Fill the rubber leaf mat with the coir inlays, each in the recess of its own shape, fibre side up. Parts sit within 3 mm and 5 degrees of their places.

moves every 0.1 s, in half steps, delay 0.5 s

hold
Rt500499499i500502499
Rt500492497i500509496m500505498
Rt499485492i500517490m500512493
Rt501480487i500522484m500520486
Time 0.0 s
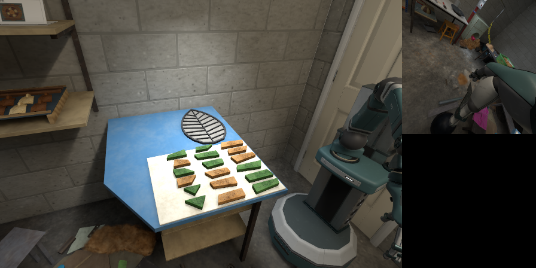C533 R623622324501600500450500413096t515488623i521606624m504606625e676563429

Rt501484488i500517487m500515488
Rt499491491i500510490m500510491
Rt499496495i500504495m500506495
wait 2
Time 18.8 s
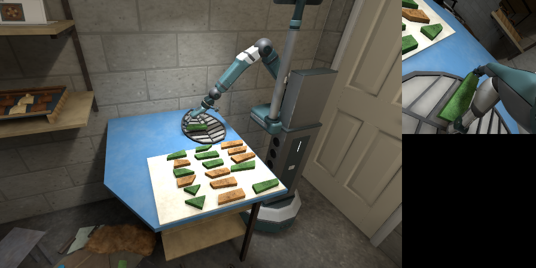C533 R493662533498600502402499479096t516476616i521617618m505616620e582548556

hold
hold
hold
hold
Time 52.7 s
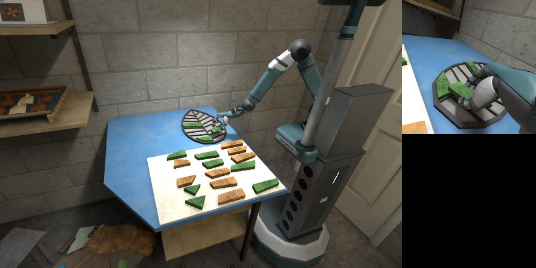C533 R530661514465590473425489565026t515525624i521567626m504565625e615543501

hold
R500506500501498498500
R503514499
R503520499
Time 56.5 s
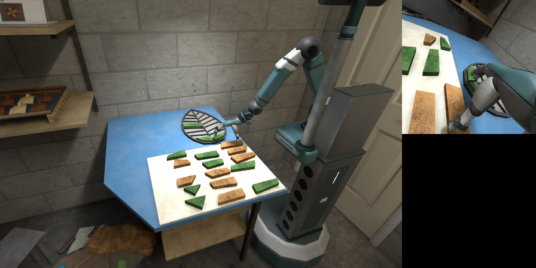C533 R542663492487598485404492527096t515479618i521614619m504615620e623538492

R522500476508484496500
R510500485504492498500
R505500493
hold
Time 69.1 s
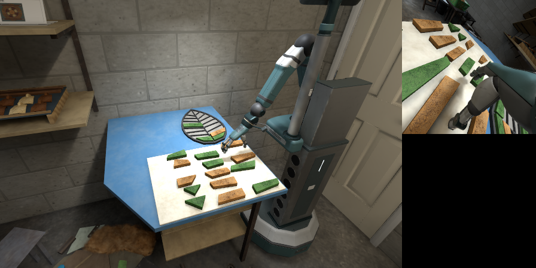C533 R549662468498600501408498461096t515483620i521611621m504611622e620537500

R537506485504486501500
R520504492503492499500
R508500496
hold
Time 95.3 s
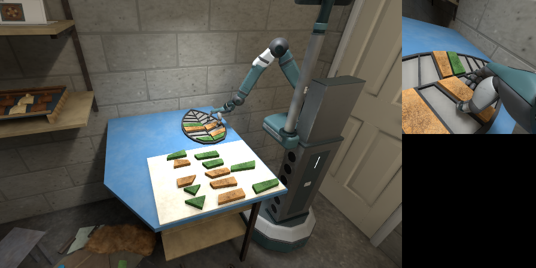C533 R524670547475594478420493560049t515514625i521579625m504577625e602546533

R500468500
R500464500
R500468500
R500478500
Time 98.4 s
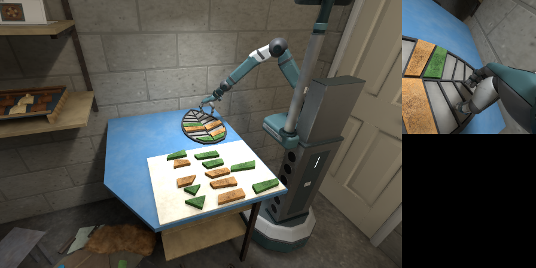C533 R514659568500600500407500536052t515513624i521580625m504580625e603546538

R468506378500476500500t501480489i500517490m500513492
R474508370500474500500t499489492i500510493m500509494
R479508366499474502500
R484508365499476502500
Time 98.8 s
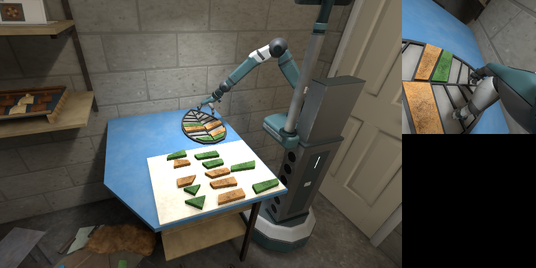C533 R511660558500600500404500528096t515488623i521605623m504607624e601547535

R493506363500474500500
R497506364500474500500
R503506363500474500500
R510508363498476499500
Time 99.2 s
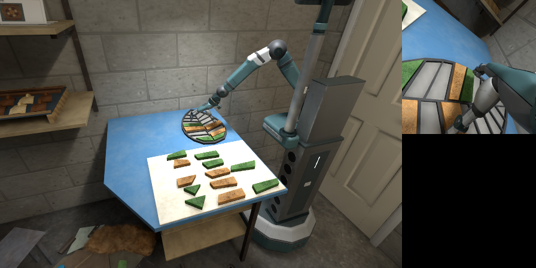C533 R505661533500600501401500510096t515469612i521624612m504624613e598548526

R519508364498476499500
R525508366499474502500
R527506373499476502500
R529506384500478500500
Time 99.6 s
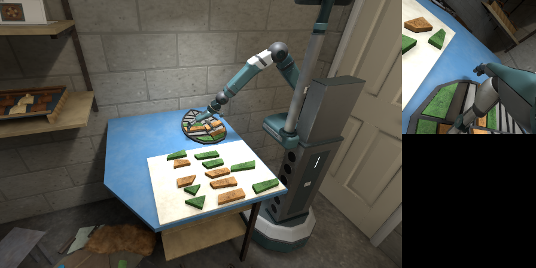C533 R504662505500600501400500491096t515469611i521624611m504625612e596549516

R527504409500484500500
R520502436500488500500
R512500465
hold
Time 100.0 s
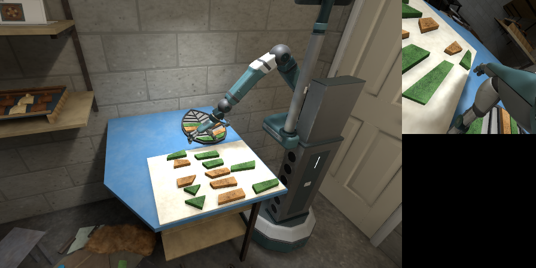C533 R508664479500600501404500474096t515469611i521624611m504625612e597550506

hold
hold
R500514500
R500528500
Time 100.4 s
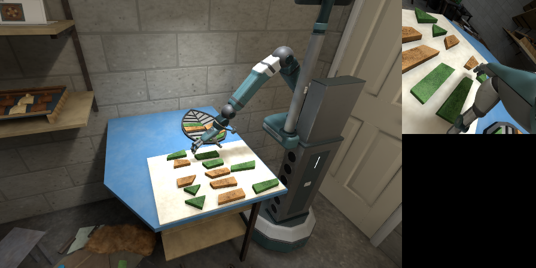C533 R512665465500600501406500465096t515469611i521624611m504625612e597551500

R500532500499500502500
R502526501
R502516501
hold
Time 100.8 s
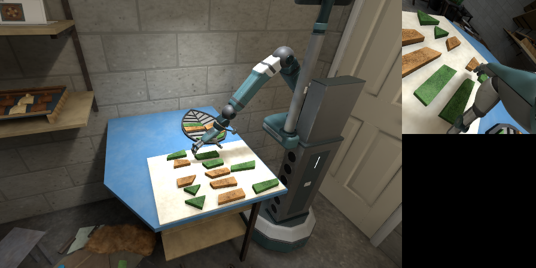C533 R513666465500600500406500465096t515469611i521624611m504625612e597551500

hold
Rt500504503i500495504m500494505
Rt500510507i500489508m500488509
Rt500511507i500489508m500488508
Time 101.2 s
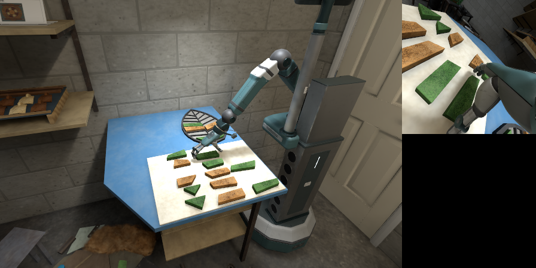C533 R513671465499600500406499465096t515469611i521624611m504625612e594554499

Ri500489508m500487508
Rt500501501i500489506m500500499
Rt500495497i500500499m500498500
Rt500499498i500500498m500498499
Rt500505502i500500499m500496501
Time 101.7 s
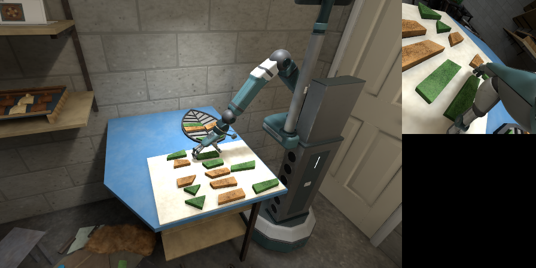C533 R512671465499600500406499465096t515475616i521617617m504618619e594554499

Rt500508504i500494503m500493503
Rt500507503
Rt500506502i500494503m500492503
Rt500507502i499494502
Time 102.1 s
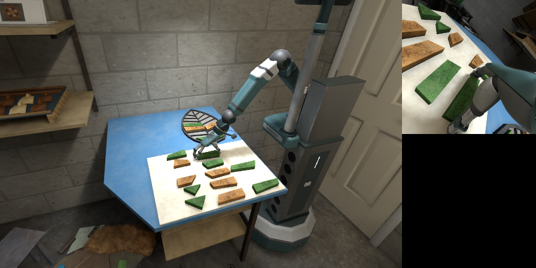C533 R512671465499600500406499465096t515474616i521611621m504615620e594554499

Rt499506502m500492502
R500498500
R500482500
R501464503
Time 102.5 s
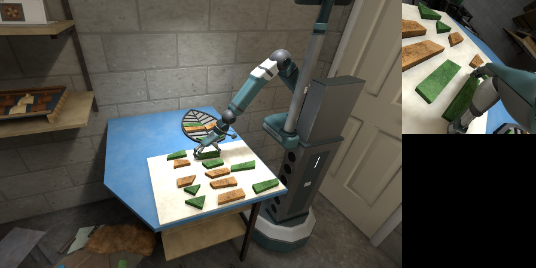C533 R513671465499600500406499465096t516478617i522610622m504613622e595554499

R503454517500504500500
R507458532499506502500t497505501i500493502
R511472537499506502500
R512486535499506502500
R506496523
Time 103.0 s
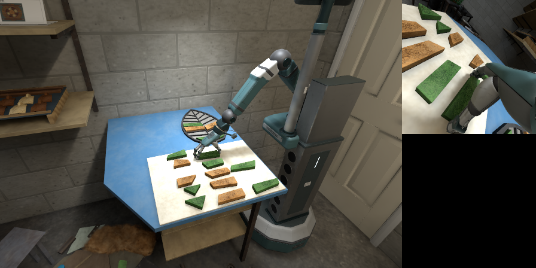C533 R512669464499600500406499465096t516478618i521610622m504613622e596552500

hold
hold
R502500501
R502500501500500500500 B501500500
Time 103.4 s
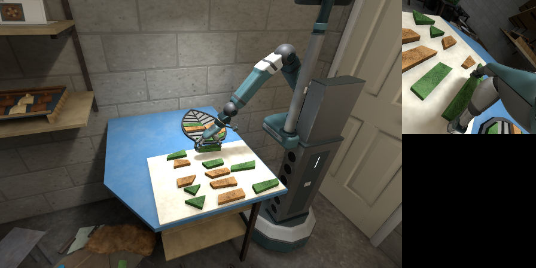C533 R514662470498600499405498468096t516479618i521610621m504613622e601547504

B507500500
B520500500
B535500500
B548500500
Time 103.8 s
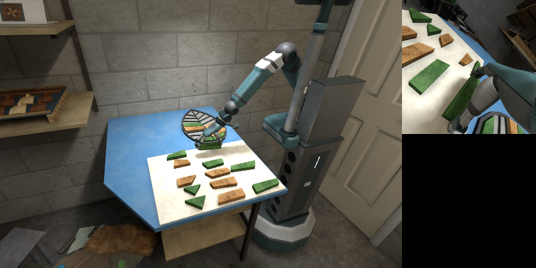C533 R514661472498600499405498469096t515479618i521610621m504613622e601547504

B556500500
B561500500
B562500500
B559500500
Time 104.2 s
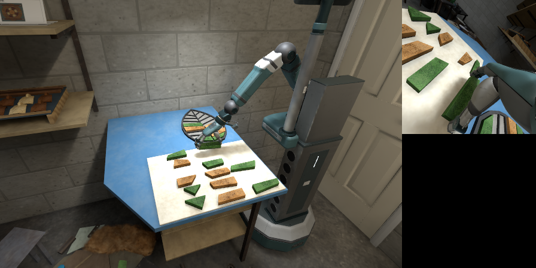C533 R513661477498600499405498469096t515479618i521610621m504613622e599547511

B553500500
Rt497504501i500492503m501491502 B543500500
B530500500
B515500500
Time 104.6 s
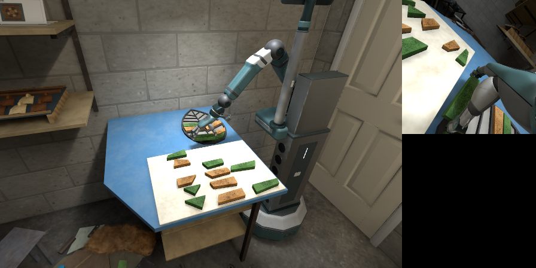C533 R505661500498600499405498470096t515479618i521610621m504613622e591547535

hold
hold
hold
hold
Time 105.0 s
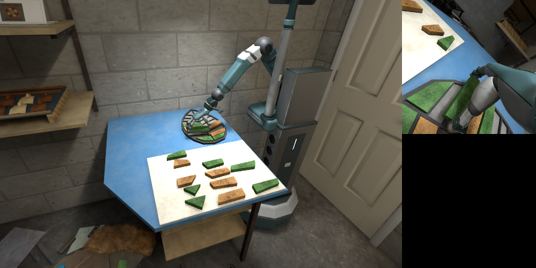C533 R499661520498600499405498470096t515479618i521610622m504613622e585547552

hold
hold
R501508503
R501516506502500501500
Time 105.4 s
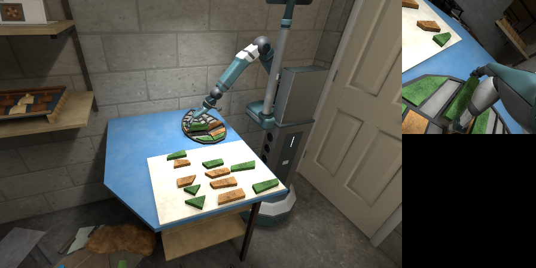C533 R498661521498600499405498469096t515479618i522610622m504613622e585547553

R503520507
R502516504501500503500
hold
R502502501t499503501m500491502
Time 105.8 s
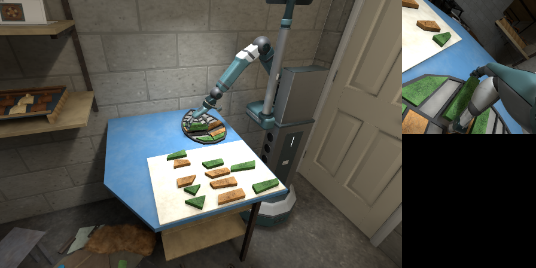C533 R498661522498600499405498470096t515479618i522610622m504613622e585547553

hold
hold
hold
R500508500
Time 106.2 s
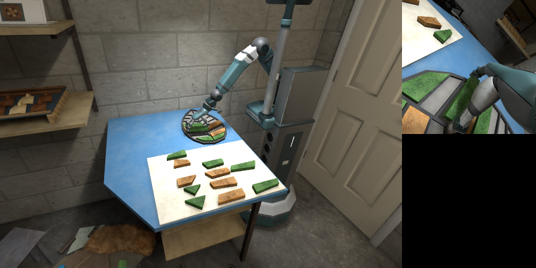C533 R498665523497600500405497469096t515479618i522610622m504613622e583548553

R499516502
R499520502
R500520500
R500518500
R500516500t500503502i500494502m500494502
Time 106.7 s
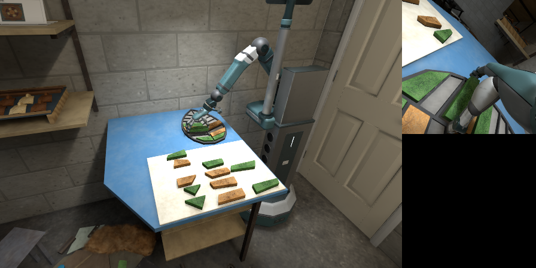C533 R499665523496600499405496469096t515478617i522610622m504613622e583548553

Rt499501501i500498501m500498501
Rt497500499i500501499m500501499
Rt500498498i500503498m500503498
Rt505495496i500505496m500505496
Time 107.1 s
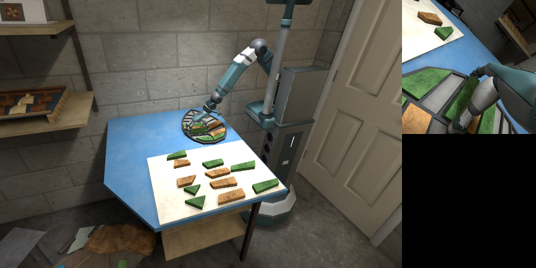C533 R498670523497600500405497469096t515478617i522610622m504613622e580551552

Rt501494496i500510494m500508494
Rt499497498i499508495m500505495
Rt498500500i499504498m500502498
hold
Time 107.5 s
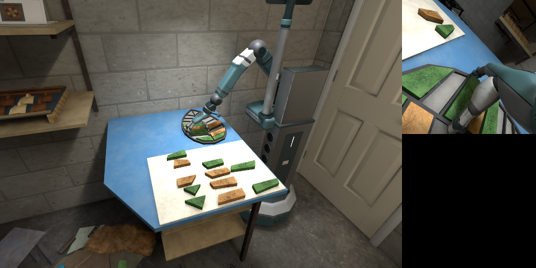C533 R498671523497600500405497469096t514477617i522611621m504615622e580551552

R500490500
R500480500
R500472500
R500468500
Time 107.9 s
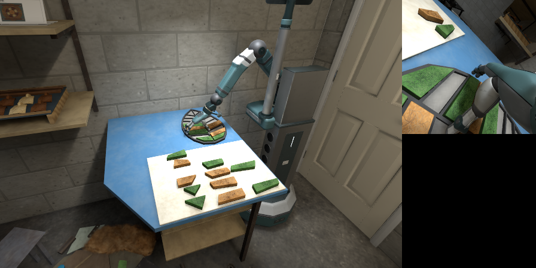C533 R498671523496600500405496469096t515472614i521620615m504621616e580551552

R500472500
R502480501
hold
R500496500
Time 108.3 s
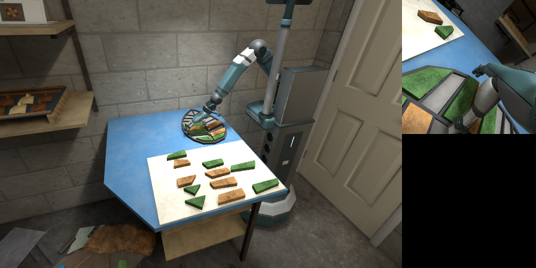C533 R498669523497600500405497469096t515473614i521620616m504621616e582550553

hold
hold
hold
B497500500
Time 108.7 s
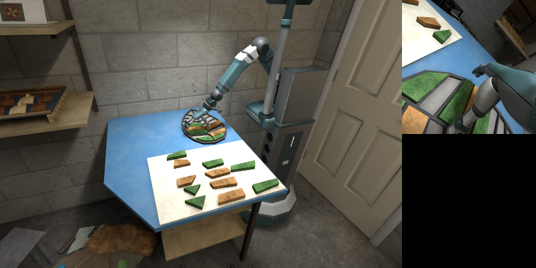C533 R498663523496600500405496469096t515473614i521620616m504621616e584547554

B491500500
R501500498 B483500500
B476500500
B470500500
B463500500
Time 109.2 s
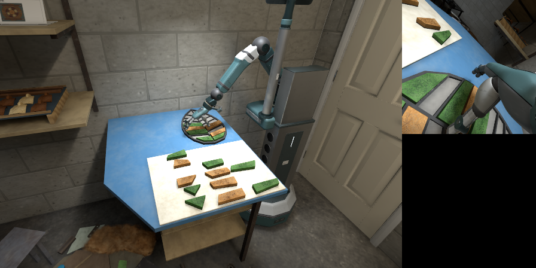C533 R498663523496600499405496469096t515473614i521620616m504621616e584547553

B457500500
B452500500
B447500500
B442500500
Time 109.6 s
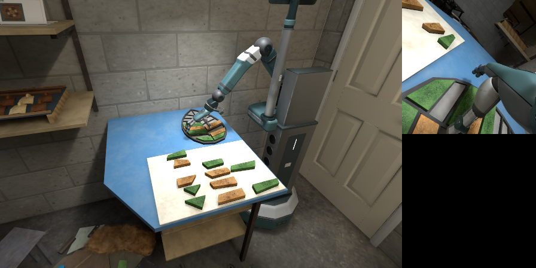C533 R501663514496600499405496469096t515473614i521620616m504621616e587547544

B437500500
B433500500
B430500499
B428500499
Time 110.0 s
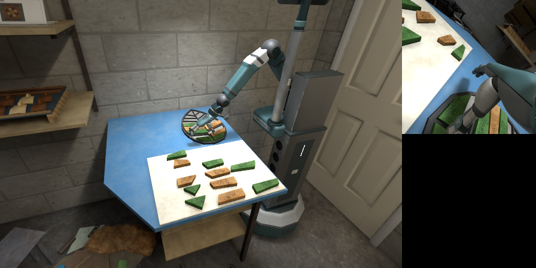C533 R507663495497600499405496469096t515473614i521620616m504621616e593547526

B427500500
B425500500
B425500500
B425500500
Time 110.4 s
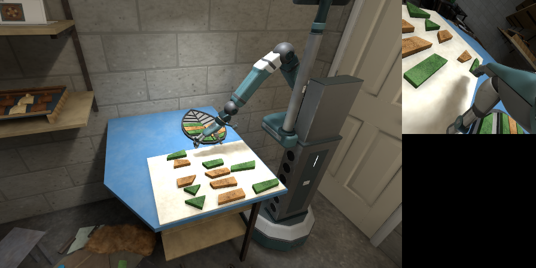C533 R516663469496600500405496469096t515473614i521620616m504621616e602547500

B425500500
B426500500
B428500500
B432500500
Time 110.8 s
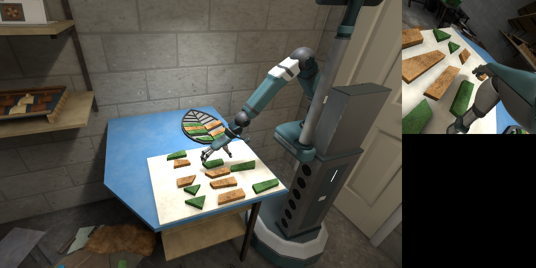C533 R526663439496600500405496469096t515473614i521620616m504621616e612547470

B435500500
B438500500
B442500500
B448500500
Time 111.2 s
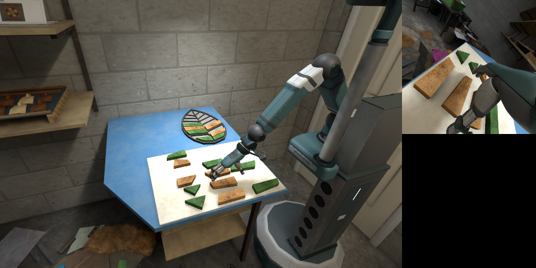C533 R536663410496600500405496469096t515473614i521620616m504621616e622547441

B453500500
B459500499
B465500499
B471500500
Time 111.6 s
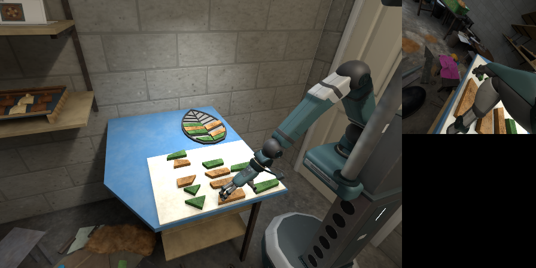C533 R544663385496600500405496469096t515473614i521620616m504621616e630547416

B478500500
B485500500
B492500500
hold
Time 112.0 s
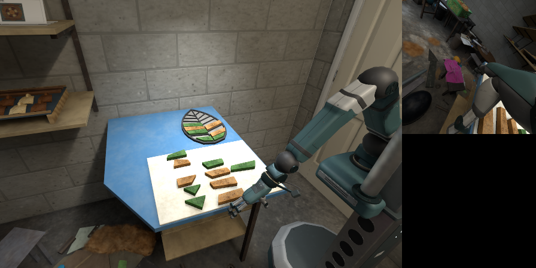C533 R550663368496600500405496469096t515473614i521620616m504621616e636547399

hold
hold
R479498505500502500500t500508505i500487508m500488508
R458498512500506500500t500512507i500486508m500487508
